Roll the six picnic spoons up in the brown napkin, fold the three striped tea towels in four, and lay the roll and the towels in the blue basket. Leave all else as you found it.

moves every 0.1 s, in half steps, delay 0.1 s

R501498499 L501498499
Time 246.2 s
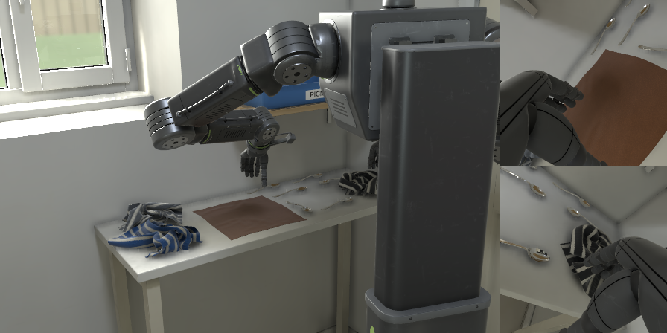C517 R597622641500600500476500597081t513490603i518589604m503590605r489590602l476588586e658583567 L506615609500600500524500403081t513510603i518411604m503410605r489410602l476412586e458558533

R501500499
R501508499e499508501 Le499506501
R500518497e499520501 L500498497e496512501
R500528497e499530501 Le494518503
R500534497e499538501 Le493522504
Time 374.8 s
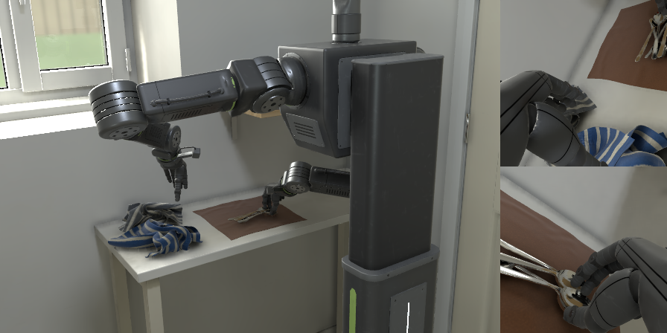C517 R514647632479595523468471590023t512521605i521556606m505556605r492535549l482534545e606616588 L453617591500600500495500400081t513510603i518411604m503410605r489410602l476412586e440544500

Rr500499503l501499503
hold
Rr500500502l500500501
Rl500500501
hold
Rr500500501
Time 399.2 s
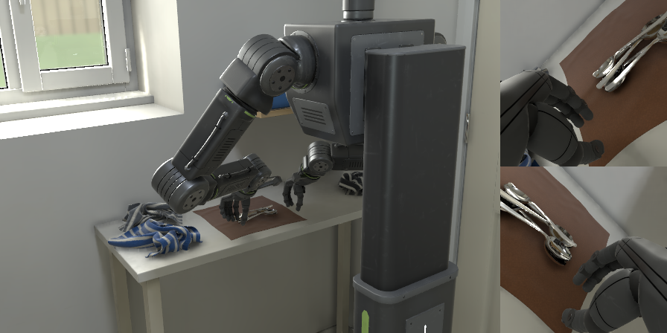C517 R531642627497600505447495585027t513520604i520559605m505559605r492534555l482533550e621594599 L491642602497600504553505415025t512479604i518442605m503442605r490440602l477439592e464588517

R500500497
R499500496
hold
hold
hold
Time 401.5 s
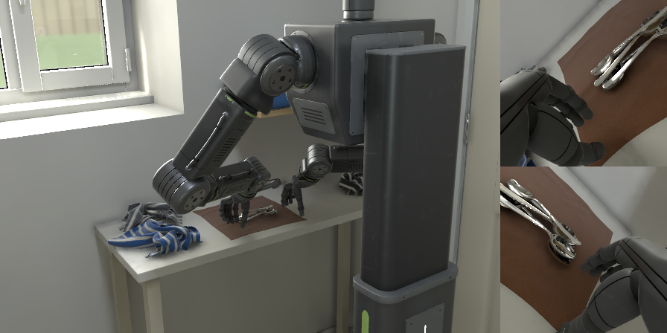C517 R531645627498600504447495585073t512497605i518581606m503583605r489583602l476583588e620595598 L491645603497600504553505415026t512480605i518441606m503441605r490440602l477439592e464588517

R499508499i500497500r500495500l500496502 L500508500
R501508499t500505500i500495500m500493500r500495500l500495502 L500508500
R500508500t500505500i500495500r500495500l500493501 L500508500
R500508500t500508500i500493500m500493500r500495500l500493501 L499508499
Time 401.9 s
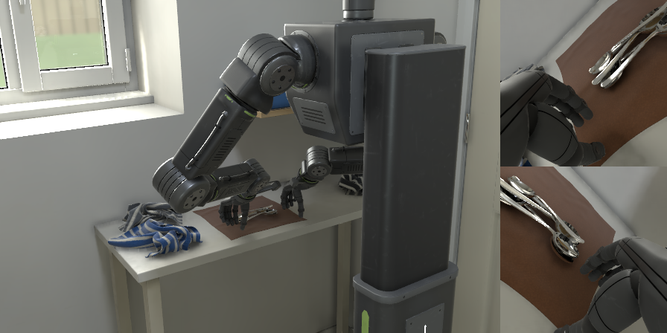C517 R531646627498600504447496585062t512502604i517576606m503576605r489575602l477577591e619595598 L490646603497600504553505415026t512480605i518441606m503441605r490440602l477439592e464588518

R499508499t500505500i500496500m500495500r500495500 L499508499499498499500
R500508500499502499500t500506500i500495500m500495500r500495500l500496500 L500508500
R500508500t500504500i500495500m500495500r500495500l500496500 L499508501
R500508500t500506500i500493500m500495500r500495500l500496500 L499508501
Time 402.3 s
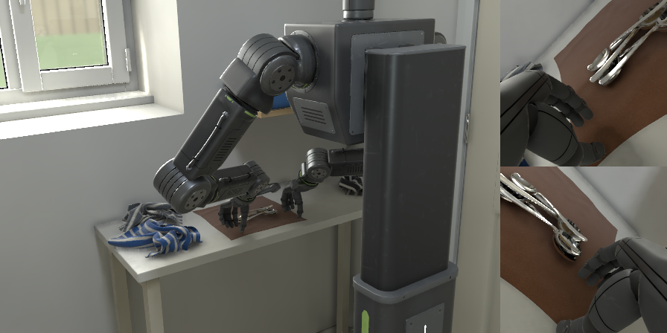C517 R530648627498600504447496585048t513509605i517569605m504569605r489569602l477570592e619595597 L490648603498600504553504415026t512480605i518441606m503441605r490440602l477439592e465588518

R500508500t500509500m500495500r500495500l500496500 L499508501
R500506497t500504500i500495500m500495500r500495500l500496500 L500508500
R501504499t500504500i500496500m500495500r500495500l500496500
Rt500504500m500499500
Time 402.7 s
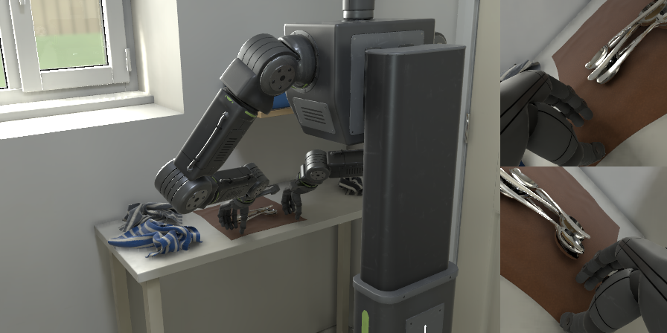C517 R530649627499600503448497585033t513517605i517562606m504563605r489563602l477564592e618595597 L490649604498600503553504416026t512480605i518441606m503441605r490440602l477439592e465588518

Rt501516496i500491498m500496499
Rt500502500i500498500m500499500
Ri500501500
hold
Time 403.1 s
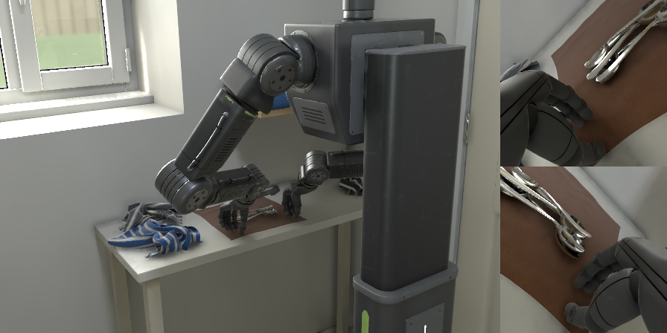C517 R530650627498600503448497585018t513526603i517555605m504559605r489560602l476562592e618595597 L490650603498600503553504416026t512480605i518441606m503441605r490440602l477439592e465588518

hold
L501500499
R501502499 L501502499
R500504500 L501506499
R499506499 L501506499
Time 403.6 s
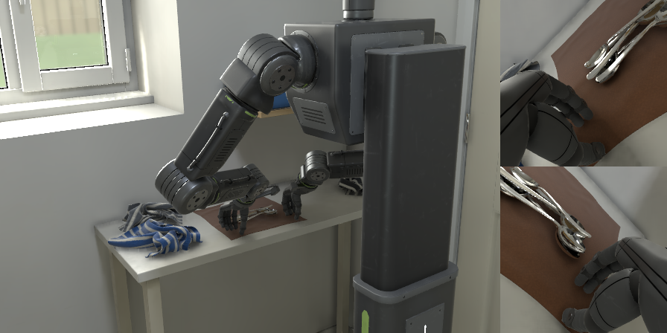C517 R530650627498600503448497585026t512520605i517559605m504559605r489560602l476562592e618595597 L490650603498600503553504416026t512480605i518441606m503441605r490440602l477439592e466588518

R499504499 L500506500
R500504497 L500504500
R501504499 L500506497
R501506499
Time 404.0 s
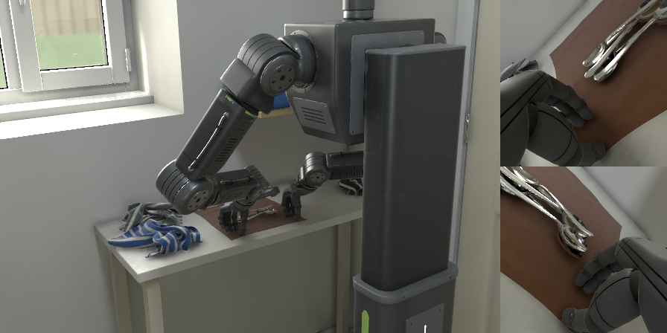C517 R530651627498600503448496585026t512520605i517559605m504559605r489560602l476562592e618596597 L490651604498600503553504416026t512480605i518441606m503441605r490440602l477439592e466589518

R501506499t500499500 L500504497
Lt501501500
hold
L500504500t501502500
Rt501498500
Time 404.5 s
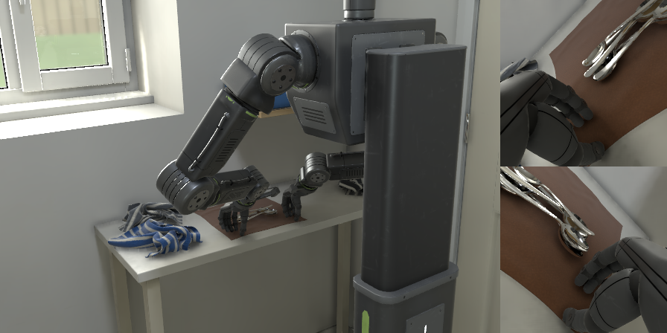C517 R530651627498600503448497585026t512520604i517559605m504559605r489560602l476562592e618596597 L490651603498600503553504416026t512480604i518441606m503441605r490440602l477439592e466589518

R503504500t501498501
hold
R501502499t501498501
hold
R501504499t501497500 Lt501502501
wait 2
R501504499500500500500t501497501 L500504497499500501500
R501504499496500498500 L499504499497500500500
R501504499494500497500 L500504500494500497500t502502501
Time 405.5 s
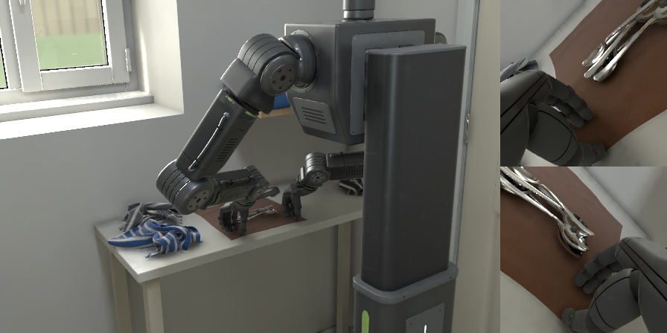C517 R530651627498600503448497585027t512520604i517559605m504559605r489560602l476562592e618596597 L490651604498600503553504416026t512480604i518441606m503441605r490440602l477439592e466589519

R500504500494500497500 L500504500494500497500
L501506499494500497500
R501504499499500499500t501496501
R501504499499500499500 L500504497
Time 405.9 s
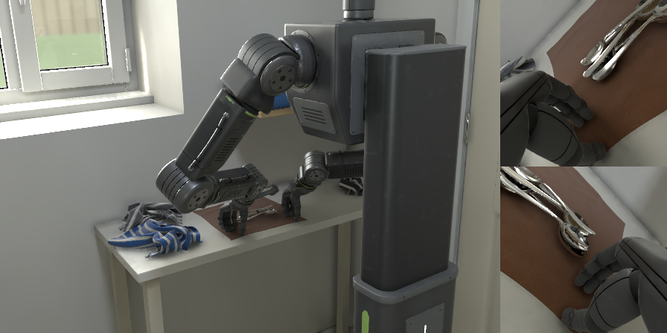C517 R530651627500600500448500585026t513520605i517559605m504559605r489560602l476562592e617595598 L490651604500600500553500415027t512481605i517441606m503441605r490440602l477439592e466588520

hold
hold
hold
hold
R503506497 Lt501501500i500499500
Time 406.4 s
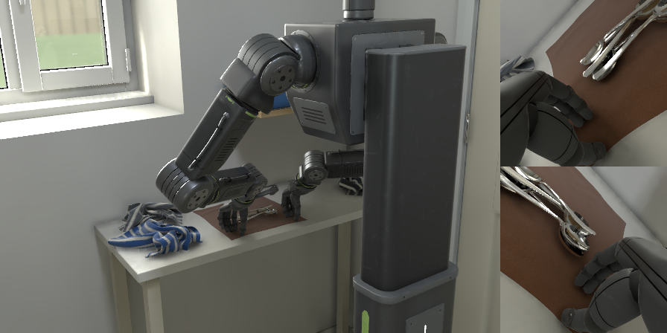C517 R530651627501600499447501585026t513520605i517559605m504559605r489560602l476562592e617595598 L490651604500600499553499415027t513481605i518441605m503441605r490440602l477439592e466588520

Rt501496500i501501501 L500506497
R503504497
Rt500496500m499501501
hold
Rt500499500i500501500
Rt500502500m501500500
Rt499503500 Lt501502499
hold
Li501499500
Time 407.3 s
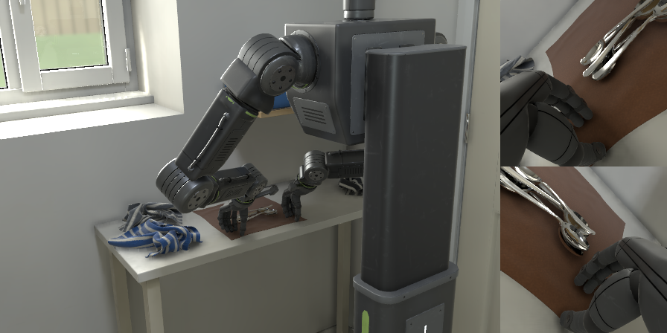C517 R530651627500600500448500585029t513518605i518559605m504559605r489560602l476562592e617595598 L490651604500600499553499415027t513481605i518441605m504441605r490440602l477439592e466588520

Rt500503500i500499500m499500500r500497500l500497500 Lt500499500i501500500r500503500l500502500
Rt501511498i500495499m499497499r500494500l500493500 Lt500485497i500507498m500503499r500506500l500506500
Rt502518495i499490498m500495499r500494500 Lt502472491i499514496m500507498
Rt502518495i499490498m500494499l501495500 Lt503467486i499519494m500510497
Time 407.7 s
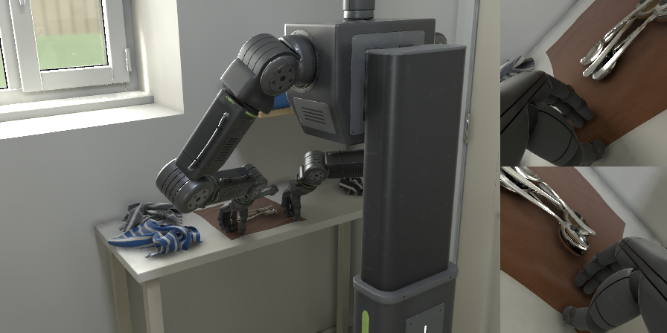C517 R530651627500600500448501585020t513525604i518557605m503557605r489556602l476557592e617595598 L490651604500600500553500415018t513474603i518444604m504443604r490444602l477442592e466588520

R500504497t500508498i500494499r500497500l501497500 Lt502479490r500503500l500503500
Rt499488503i500505501m500502501r500499500l500499500 L503502497t500494498i500507499m500504500r500504500l500504500
R501504499t498484504i501509502m500505502r500505500l500506500 L501504499t500500501i500505500m500501501r500505500l500505500
R501500499t499487503i500510502m500506502l500506500 L501500499t499503502i500504500m500500501r500504500
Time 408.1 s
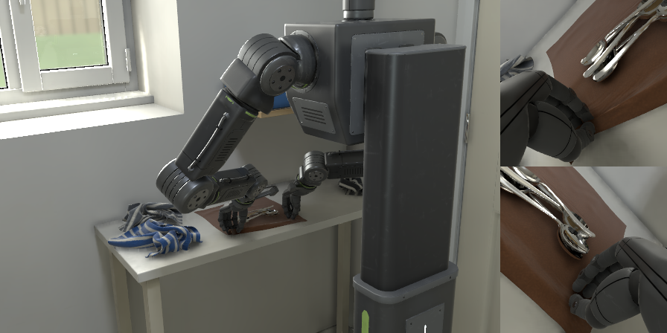C517 R530651627501600500448501585010t513530603i517551604m503553604r489552602l477554592e617596598 L490652604500600500553500415000t514460599i517451603m504451603r490448602l476447592e466589520

R500500500i501509502m500506502 Lt499501501i500505499m500501500r500504500l500504500
Rt500494501i500508501m500506501 Lt500499501r500503500
Lt500498500m500502500
Rt500498500 Li500504499r500502500l501501500
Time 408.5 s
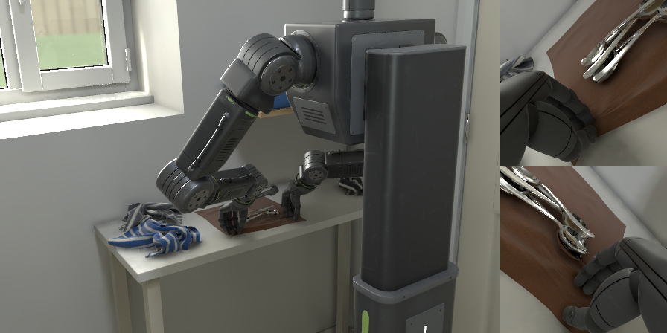C517 R530651627501600499448501585025t513521604i518559605m503558605r489558602l477559592e617595598 L490651604500600499553499415000t514463601i517452604m504451603r490453602l476452592e466589520

Rt500499500i500503501m500502501 Lt500499500m500501501l500501500
Lt500502501i500502500m500500501
Rt500500501i500501501m500501501 Lt500504502i500501500r500501500l500501500
R501504499t500501500 Lt499505502r500501500l500502500
Rm500500501 Li500500501
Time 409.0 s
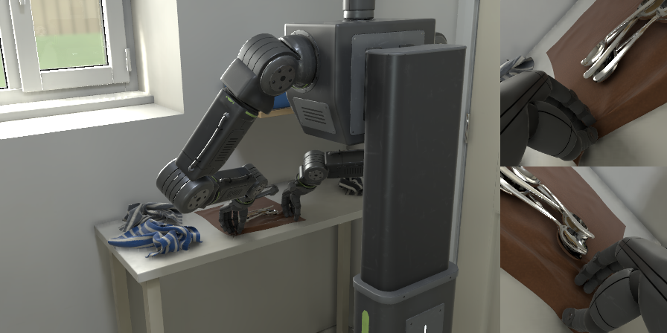C517 R530651627500600500448501585027t513520605i518560606m503559606r489558602l477559592e617595598 L490651604500600499553499415001t513466602i518453604m504452604r490455602l477453592e466589520

R501506499i501500500 Lt500503501r500501500
Rm500499500 Li500499501
Ri500499500 Lr500501500l500501500
R501504499t500504500i500494500m500495500r500496500l500496500 Lr500501500
Rt500505500i500493500m500494500r500495500l500495500 Lt500501501m500500501
Ri500492499r500495500l500495500
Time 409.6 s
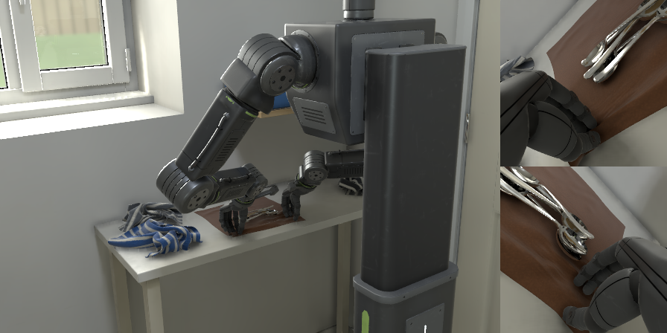C517 R530651627500600500448500585021t513523605i518557606m503556606r489556602l477558592e617595598 L490651604500600500553500415004t513469604i517453605m504452604r490457602l476455592e466588520

R503506497t500504500i500492499m500494499r500495500l500494500
Rt500504500i500493500m500494500r500495500l500494500 Lr500501500l501501500
Rt500504500m500495500r500495500l500494500 Li500500501m500501500
Rt500505500i500494500m500495500r500495500l500494500
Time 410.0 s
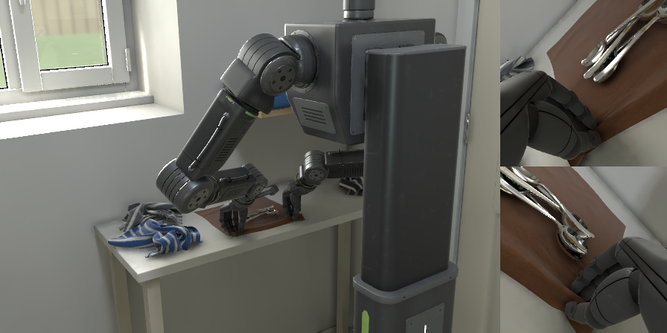C517 R530651627500600500448501585008t513528605i518549606m504549605r489550602l477550592e617595598 L490651604500600499553499415003t513468604i517453605m504452605r490457602l477456592e466588520

Rt500505500i500493499m500495500r500495500l500494500 Lt500501500r500501500l500501500
Rt500506500i500497499m500495500r500495500l500494500 Lm500501500r500502500
Rt500506500m500495500r500495500l501494500 L500504497i501500500l500501500
Rt500507500m500494500r500494500 Lt500499500
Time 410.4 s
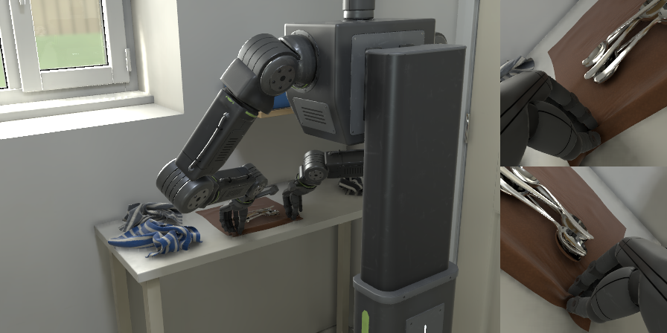C517 R530651627500600499448501585000t513532605i518545606m503544606r489544602l476543592e617595598 L490651604500600500553500415003t513469604i517454605m504453605r490459602l477457592e466588520

Rt500506498i499496499m500498499
R501506499t502521491i498487496m500494497
Rt504534481i498479491m501490494 Li499500500
R501504499t506539475i498476488m501488493
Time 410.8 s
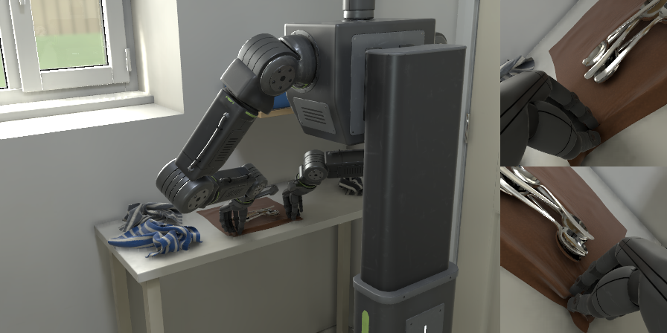C517 R530651627501600499447501585000t512533605i517545606m503542606r489539602l477540592e617595598 L490651604500600500553500415002t513469604i518455605m504454605r490460602l477457592e466588520

hold
R501504499t506537476
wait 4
Lt500499500m500501500
Rt505536477 Lt501488496i500506498m500503499
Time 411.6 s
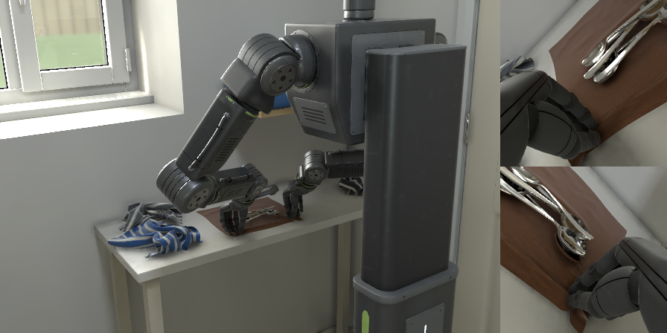C517 R530651627501600499448501585000t513536604i518545606m504541605r489538602l477540592e617595598 L490651604500600500553499415001t513468604i517455605m504454605r490460602l477457592e466588520

Lt503476489i499512494m500507497l500501500
Lt505466479i499519490m500510495
Lr500501500
Li500520490
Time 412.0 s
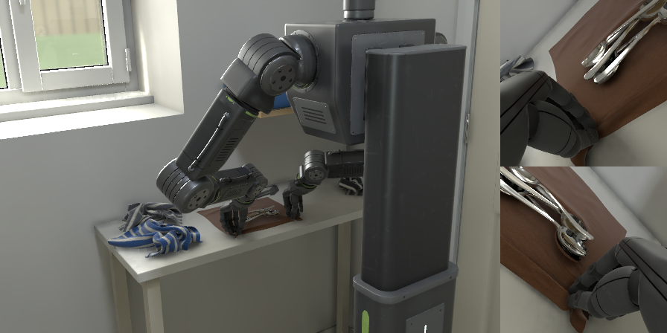C517 R530651627500600500448501585000t513536604i518545606m504541605r489538602l477540592e617595598 L490651604500600500553499415000t513466604i516454605m502458604r490460602l477458592e466588520

Ll500501500
Lt505467480i499521490r500501500
hold
Ll500501500
Lm502507497r500501500
hold
Lt505467479i498522489
R500498500501500501500 L499496499501500501500
R500490503504500502500 L499488501503500503500
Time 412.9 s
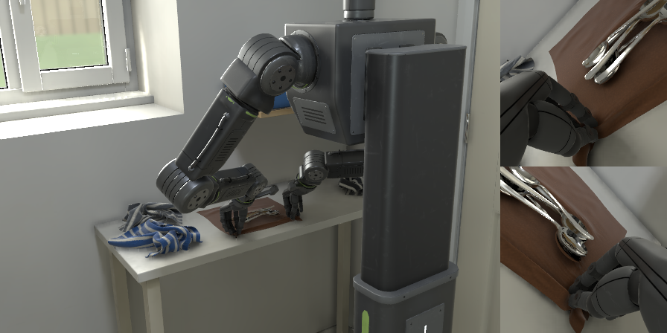C517 R530651627500600499448501585000t513536604i518545606m504541605r489538602l477540592e617595598 L490651604500600500553500415000t513465603i518455605m502459604r490462602l477460592e466588520

R497482506506500503500 L496482504m503508496
R497478506506498503500 L496476504506502503500
R496476507 L494476505t505468480
R495478510503498503500 L494476508506500503500
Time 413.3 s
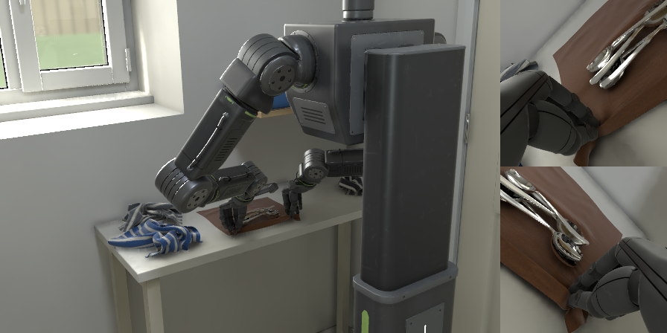C517 R529649628499600502447498585000t513536604i518545606m504541605r489538602l477540592e617595598 L489649605499600501553502415000t513463603i519455606m507458605r490462602l477460592e465588519

R494480511503500503500 L494478511
R493482513 L493480513
R493482513 L491482514501500501500
R492482515503500500500 L491484514
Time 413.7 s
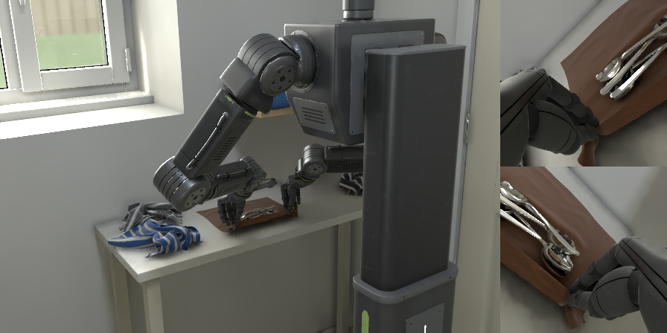C517 R528645630498600503447496585000t513536604i518545606m504541605r489538602l477540592e617595599 L488645606498600504553504415000t513463603i519455606m507457605r490462602l477460592e464587520

R491484517 L490486515
R490486518 L490488518501500501500
R490490518 L488490519
R488492519 L488490519
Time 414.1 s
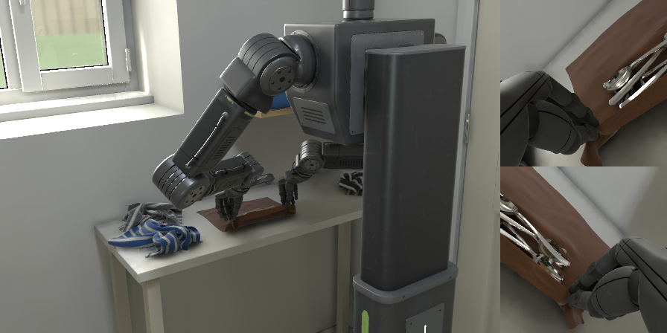C517 R526643633498600504447495585000t513536604i518545606m504541605r489538602l477540592e615594601 L486643609497600504553505415000t513463603i519455606m507457605r490462602l477460592e464587522

R488492519 L487492518
R488492519 L488494517
R491494514 L491494514
L496496507
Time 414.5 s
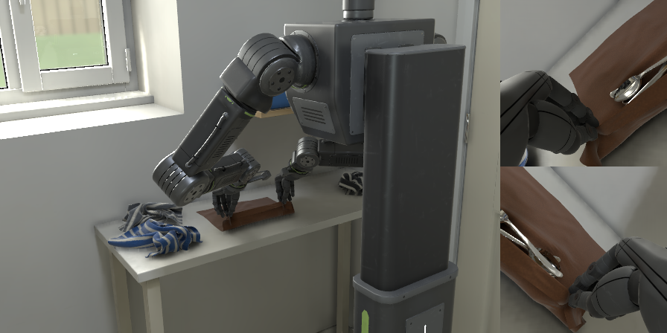C517 R524641637498600504447495585000t513536604i518545606m504541605r489538602l477540592e613594602 L484641613497600504553505415000t513463603i519455606m507457605r490462602l477460592e463586524

hold
hold
hold
hold
hold
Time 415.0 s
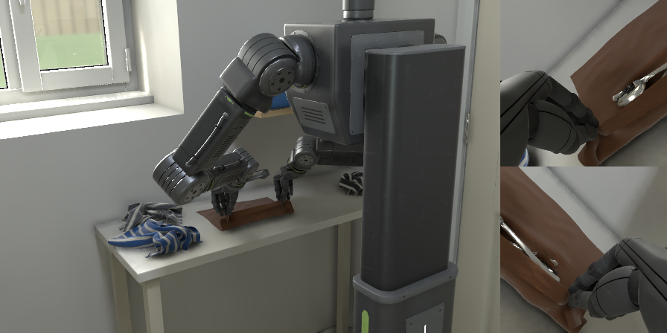C517 R523641638498600504447495585000t513536604i518545606m504541605r489538602l477540592e612594603 L483641614497600504553505415000t513463603i519455606m507457605r490462602l477460592e463586525

hold
hold
hold
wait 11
R498498504 L497498506499500499500
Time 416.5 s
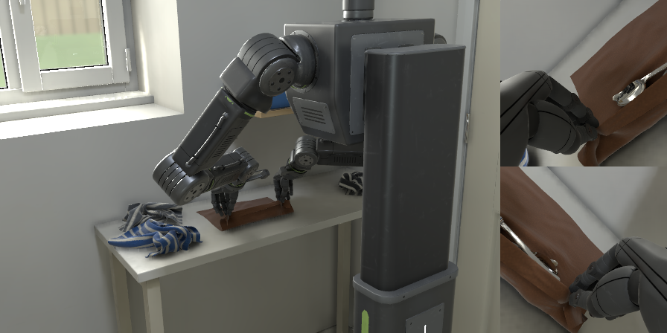C517 R523641638498600504447495585000t514537604i519547607m504541606r489538602l477540592e612594603 L483641614497600504553505415000t513463603i519455606m507457605r490462602l477460592e463586525

R494498511497500500500 L494498511497500497500
R491498517496500498500 L491498517e494490520
R490498518496500498500 L491500517497500497500e495490521
R490498518496500498500 L488500517496500498500
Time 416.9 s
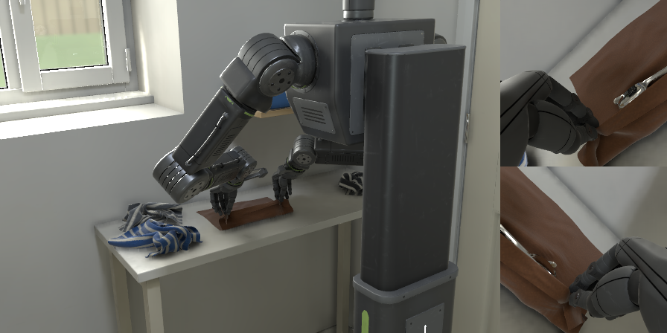C517 R522641640498600503447497585000t514537604i519547607m504541606r489538602l477540592e611594604 L482641616498600503553504415000t513463603i519455606m507457605r490462602l477460592e463585526

R491498517496500498500 L490500515494500497500
R491500517494500497500 L490500515494500497500
R491500517 L491500517
R491502517494500497500 L491502517496502496500
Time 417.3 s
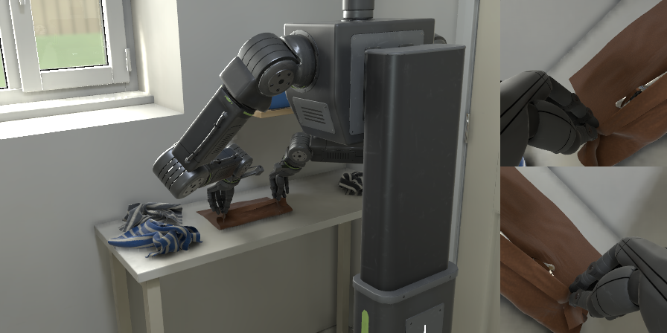C517 R520641643500600500447500585000t514537604i519547607m504541606r489538602l477540592e608593606 L480641619500600500553500415000t513463603i519455606m507457605r490462602l477460592e463584530

R491502517 L490502518496502496500
R490504515494500497500 L488504517494500497500
R490504515494500497500 L488504517494500497500m497510494
R491504517494500497500 L490504515494500497500
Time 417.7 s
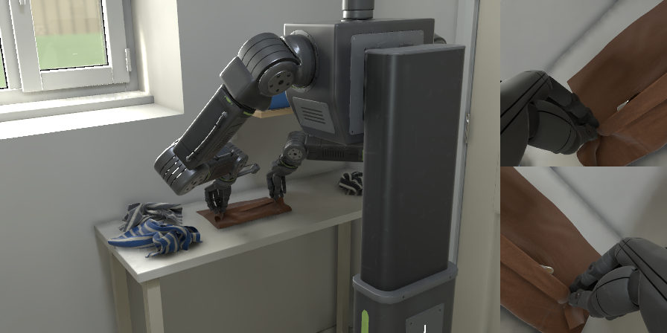C517 R518642646501600497447503585000t514537604i519547607m504541606r489538602l477540592e604592608 L478642622502600497553496415000t513463603i519455606m507457605r490462602l477460592e463583533

R491502517496500496500 L491502514
R494502511 L495502510496500498500
R498500504499500499500 Lm500511494
hold
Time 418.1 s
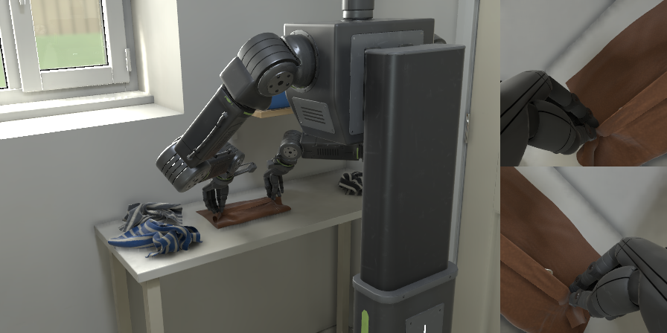C517 R517643648503600494447507585000t514537604i519547607m504541606r489538602l477540592e601591609 L477643625504600494552493415000t512463603i519456606m504457605r490462602l477460592e464582536

Li497522489
Lt506468480
R500500500 L499498499
R497500506499500499500 L496500504t506468479
R493502510497500497500 L493500510499500499500i497523489
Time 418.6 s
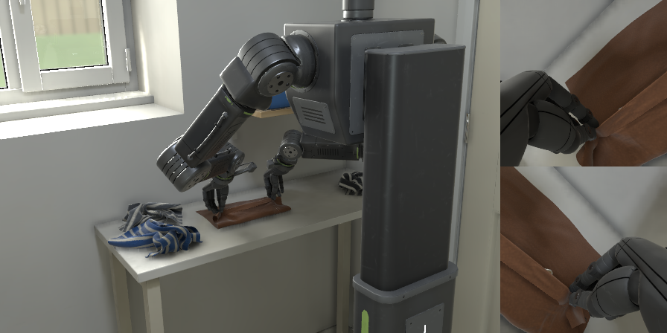C517 R517643648503600494447507585000t514537604i519547607m504541606r489538602l477540592e601591609 L477643625504600494552493415000t512462603i518456606m501458605r490462602l477460592e464582536

R491502514 L491502514497500497500
R490502515496500498500 L491502514
R491502517496500498500 L490502512496498498500t506468480i497524488m503511495
R491504517494500497500 L490502512496500498500
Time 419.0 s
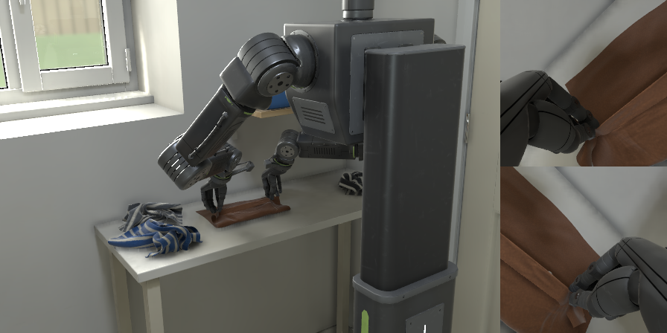C517 R515643651505600492447509584000t514537604i519547607m504541606r489538602l477540592e598590611 L476643627505600493552491415000t512461603i519456606m501458605r490462602l477460592e464582539

R492504515496500496500 L490504512494500497500m503511494
R492506515496500496500 L491506514m502512493
R493508513496500496500 L491508514494500497500t506469479m502513493
R491508514496500498500 L490508512
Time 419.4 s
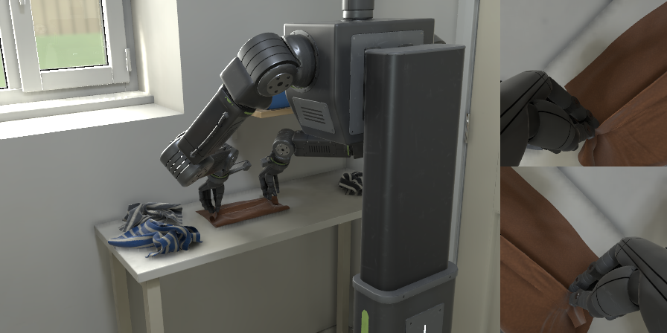C517 R514645653507599489447513584000t514537604i519547607m504541606r489538602l477540592e594589612 L474644629507599490552488416000t511460603i519455606m501457606r490462602l477460592e465581542

R493510513496500498500 L491510511494500497500
R494512511494500497500 L493510510t506468479
R495512510494500497500 L494512508494500497500i496525487
R497514508493500496500 L496514507493500496500
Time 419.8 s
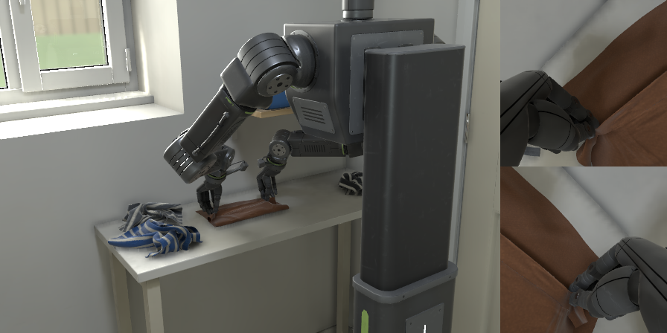C517 R512647656508599486448516584000t514538604i519547607m504541606r489538602l477540592e590588613 L472646632508599487552484416000t512460603i519455606m503457606r490462602l477460592e467580545

R498516504493500496500 L497516506493500496500
R498516504493500496500 L497516503493500496500
R500512503 L499512501
hold
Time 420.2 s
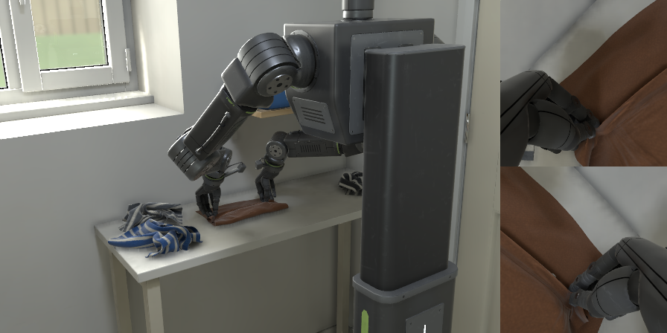C517 R511649657511598482448521583000t514538604i519547607m504541606r489538602l477540592e586587614 L472649633511598483552479417000t512460603i519455606m503457606r490462602l477460592e469580548

hold
R503498497
hold
hold
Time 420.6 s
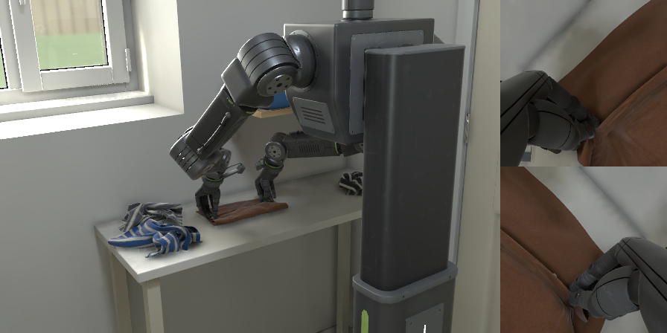C517 R511650657512598481448522583000t514538604i519547607m504541606r489538602l477540592e585586614 L471650633512598482551478417000t512460603i519455606m503457606r490462602l477460592e470580549

R500500500t505534478 L500498500t506469479i496524487
R500500503t503526485i497479490m500493495r500501500l499502500 L499498501t504476486i497519491m501510494r500499500l500499500
R498498504t500507496i498493496m499503498r500508500l499507500 Lt501496497i498503498m500500497r500492500l499493500
R498498504t499498500i499496498m499503499r500507500l500505500 L499500501t500505501i499502499m500499499r500494500l500495500
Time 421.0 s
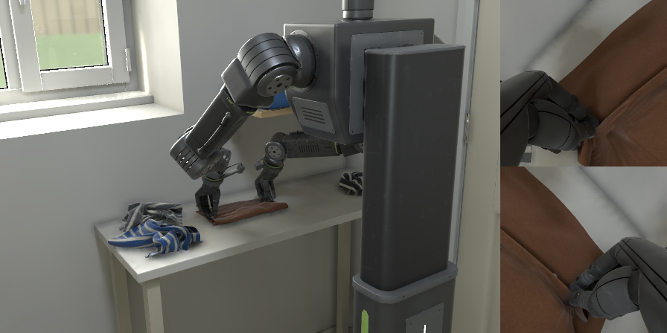C517 R511650657512597481448522583000t514538604i519547607m505542606r489539602l477541592e585586614 L471650633512598482551478417000t512460603i519454607m503456607r490461602l477459592e470580549

Rt499489501i499504499m498509500r500509500l500512501 L497500503t501513502i499494500m500494499r500488501l500491500
R499498501t498483501i499507498m499514500r500508500l500512500 Lt502519502i499488499m501488499r500489500l500491500
R499496501t499484500i499509498r500507500 Li499489499m500490500l500493500
Rt500493500i500505499m500505500r500507500l501504499 Lt500507500i500495499m500495500r500495499l500493500
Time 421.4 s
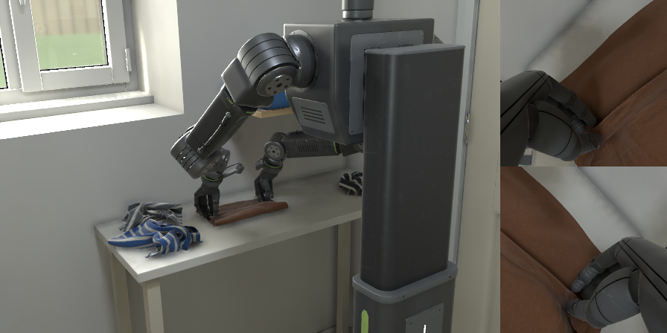C517 R511650658512597481448522583013t512527604i518552605m503553605r489550602l477554593e585586614 L471650634512598482551478417014t513474605i517447606m503448605r490448603l476449592e470579550

Rt500499500i500501501l500502499 L501498499t499500500
Rt500502500 Li500501500
Rl500501500 Li500501500
Lt500499500i500501500
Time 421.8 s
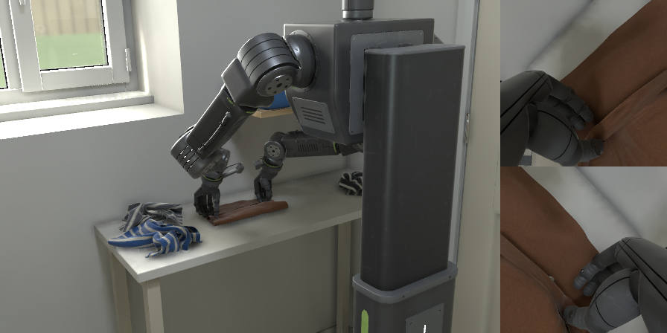C517 R511650658512598481448522583019t512523604i517555606m503555605r489555602l477557592e584586614 L471650634512598482551478417019t512476605i517445605m503445605r490445602l476443592e470579550

hold
Ri500501500 L500496497r500499500l500499500
R501492499501500501500 L500490497503500500500t500501500
R501484499503500506500t500499501r500501500l500501500e515498508 L500482497506500500500i500499500m500499500
R503476497505498509500 L501476499508502500500
R503474497504498510500t500499500i500501499m500501500r500502500l500502500 L501474499510502499500t500501500m500498500r500499500l500499500
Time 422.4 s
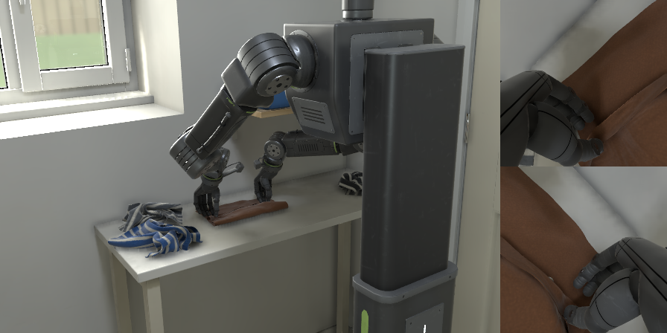C517 R511649658511598482448521583020t512523604i518556606m503555605r489555602l477557592e585586614 L471649634512598483551479417019t512477605i517445605m503445605r490444602l476443592e469579549

R503476497504498510500i500501500r500501500 L501476499510502499500i500499500m500499500
R500478497504498510500t500498500i500502500m500502501r500502500l500502500 L504478499510502499500t500503500i500497500m500498500r500497500l500497500
R499482493504496510500t500497500i500503500m500503500r500503500l500503500 L506482497510504499500m500497500r500497500l500497500
R497486489504494510500 L511486497510504499500m500498500e488496487
